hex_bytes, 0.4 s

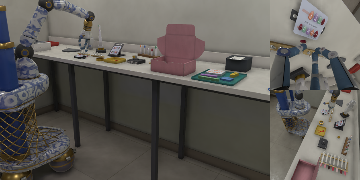R -402 289 1997, -28 94 19, -70 -34 63, 19, tips 0 -35 147, 8 4 147, -7 5 147. Base. Camera 1153, 0 30 95, 100 1 0

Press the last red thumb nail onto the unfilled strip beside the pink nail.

8007E38DA7978765DDDE1800800800800800800800800800800800800
